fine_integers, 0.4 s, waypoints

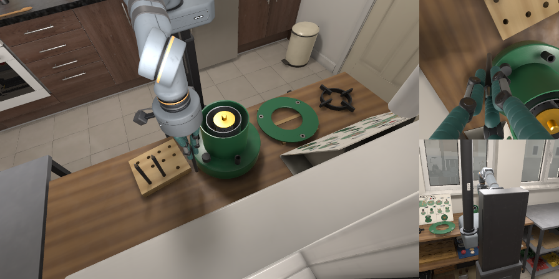R 692 -129 197, 0 0 -100, -92 -39 0, 11. Base. Camera 1011 -155 687, -56 15 -82, 38 92 -9
69212,-12893,19698,-26206,17321,-18,1060,0,0,0

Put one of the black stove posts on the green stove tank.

71269,-2347,22938,-28851,12408,-125,771,5,-25,0
